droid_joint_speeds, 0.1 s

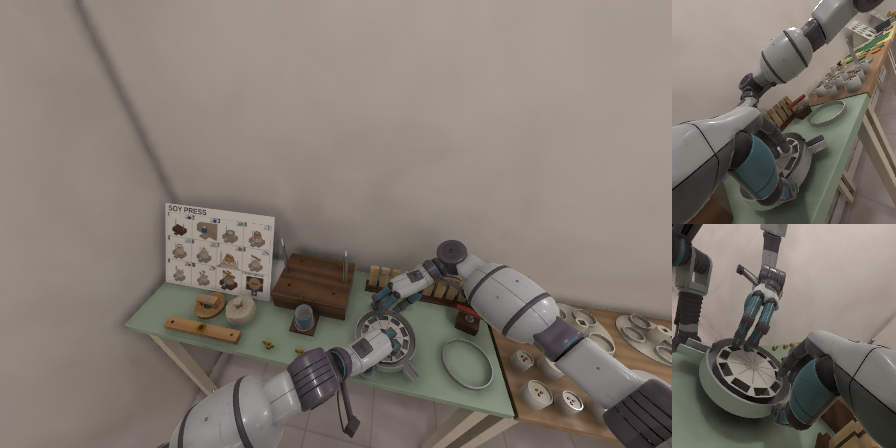R joints 53 38 -50 82 113 -80 -89, 596 -108 69, -14 37 -92, -35 85 40, 46, tips 20 24 153, 33 90 155, 9 90 154. L joints 19 31 -48 127 9 -46 17, 454 -81 66, 28 -28 -92, -65 65 -39, 46, tips 22 -24 153, 34 -90 154, 9 -91 155. Torso joints 534. Base. Head 6 38. Camera 158 9 743, 78 8 -62, 11 -99 0

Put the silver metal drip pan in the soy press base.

[0.04, 0.02, -0.07, 0.00, 0.05, 0.04, -0.02, 0.74, 0.010, 0.010, -0.001, 0.000, 0.000, 0.000, 0.000, 0.000, 0.000, 0.00, 0.00, 0.00, 0.00, 0.00, 0.00, 0.00, 0.75, 0.000, 0.000, 0.000, 0.000, 0.000, 0.000, 0.000, 0.000, 0.000, -0.001, 0.000, 0.000, 0.00, 0.00, 0.00]
